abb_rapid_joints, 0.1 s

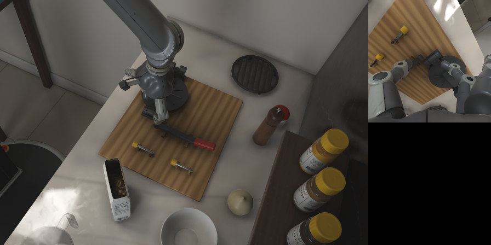R joints -53 47 -26 96 13 55 -141, 528 324 111, -5 -1 -100, -77 64 4, 71, tips 0 -56 176, 30 125 157, 0 39 178, -30 122 159. Torso joints 929. Camera 787 -196 962, -14 51 -85, 88 45 12
MoveAbsJ [-53.2,46.7,-26.2,95.5,13.3,55.3,-141.5], vmax, fine, tool0;
g_MoveTo 71.1;
Set_thumb [0.0,-55.8,175.7];
Set_index [30.3,124.6,156.8];
Set_middle [0.0,38.6,178.1];
Set_ring [-30.3,122.1,159.4];
Set_torso [928.6];

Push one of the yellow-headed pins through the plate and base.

MoveAbsJ [-52.5,44.8,-27.7,99.8,19.0,51.7,-140.0], vmax, fine, tool0;
g_MoveTo 50.7;
Set_thumb [0.0,-43.8,175.7];
Set_index [30.3,124.7,156.7];
Set_middle [0.0,26.6,178.1];
Set_ring [-30.3,125.3,156.3];
